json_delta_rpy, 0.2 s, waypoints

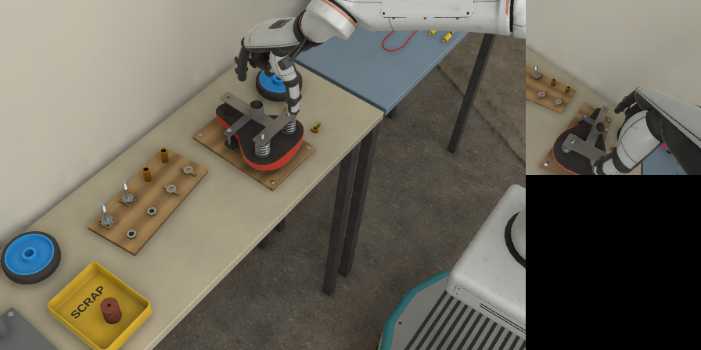R 656 160 166, 0 0 -100, 100 -8 0, 80, tips 22 -1 177, 22 138 178, 9 62 105, -14 57 94, -31 55 85. Base. Camera 54 965 1146, 38 -50 -78, -79 -61 0

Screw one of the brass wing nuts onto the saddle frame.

{"arm": {"position": {"x": -21.7, "y": -36.8, "z": -1.9}, "rotation": {"roll": 0.3, "pitch": -0.3, "yaw": -1.5}, "grip": 0.50, "thumb": {"thumb_x": 0.0, "thumb_y": 9.0, "thumb_z": 0.0}, "index": {"index_x": 0.0, "index_y": -11.0, "index_z": 0.0}, "middle": {"middle_x": 0.0, "middle_y": 0.0, "middle_z": -0.3}, "ring": {"ring_x": -0.1, "ring_y": 0.5, "ring_z": -0.5}, "little": {"little_x": 0.3, "little_y": 0.0, "little_z": 0.2}}}
